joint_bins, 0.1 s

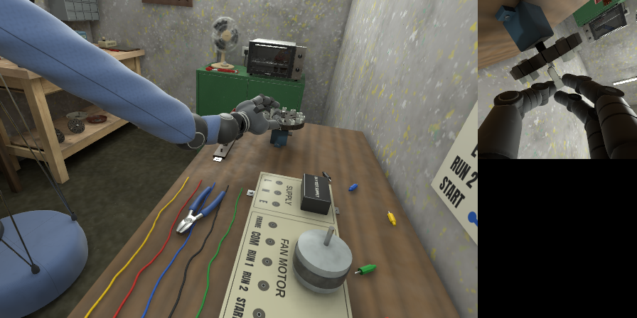R joints 54 52 -92 63 33 22 25, 1027 -452 143, 85 53 -3, -43 73 53, 0, tips 0 -12 176, 15 16 178, -15 5 176. Torso joints 863. Base. Camera 597 -1157 407, 36 79 -49, 93 -37 8

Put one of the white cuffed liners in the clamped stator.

130 127 124 127 131 127 130 0 128 128 128 128 128 128 128 128 128 128 128 128 128
